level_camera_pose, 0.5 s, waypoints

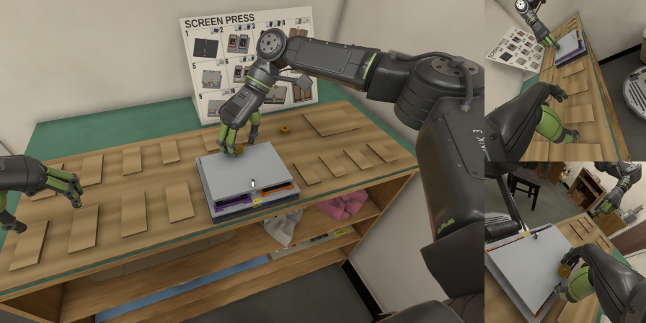R -1 389 432, 1 100 -1, -77 0 -63, 47, tips 15 17 124, 25 78 126, 6 80 126, -10 41 66, -21 39 59. L -338 359 224, 0 100 0, -77 0 -64, 70, tips 15 -5 125, 24 -89 125, 6 -90 125, -10 -40 66, -22 -39 59. Base. Head -19 46. Camera 465, 0 72 69, 100 0 0
R500597358501600499423500437047t500500500i500500500m500500500r500500500l500500500 L416590306500600500423500436070t500500500i500500500m500500500r500500500l500500500 B500500500 E500500

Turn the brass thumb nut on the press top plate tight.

R499597360501600500422500437042i498497499m500493499 L415590306
